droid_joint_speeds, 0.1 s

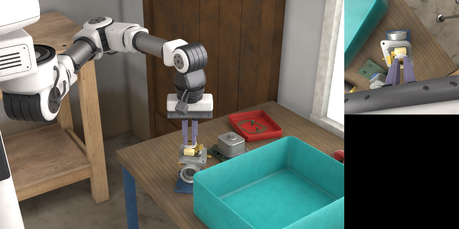R joints -46 95 82 129 81 94 39, 587 -116 133, -1 1 -100, -84 54 1, 10. Torso joints 619. Base. Camera 25 -997 758, 44 76 -47, 86 -52 -3

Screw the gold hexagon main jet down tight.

[0.01, -0.05, -0.02, 0.02, 0.05, 0.06, 1.24, 1.00, 0.000, 0.000, 0.000, 0.00]
